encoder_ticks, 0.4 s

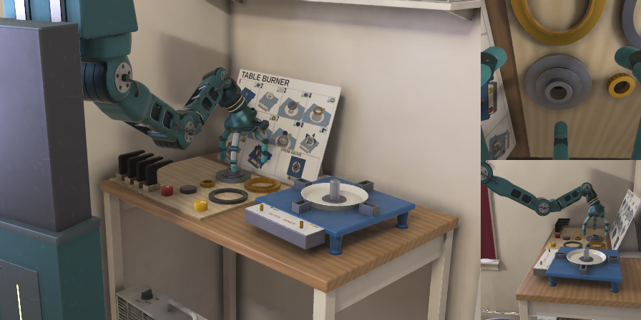R joints -8 52 63 -29 -88 -136, 666 29 72, -1 1 -100, -73 68 1, 124, tips 0 -71 152, 61 35 153, -61 35 153. Torso joints 653. Base. Camera -923 -949 646, 81 50 -29, 52 -85 0
1957,2639,2766,1713,1045,506,124,0,-71,152,61,35,153,-61,35,153,653,0,0,2048

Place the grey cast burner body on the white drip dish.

1923,2650,2716,1715,1094,516,124,0,-70,153,61,35,153,-61,35,153,653,0,0,2048
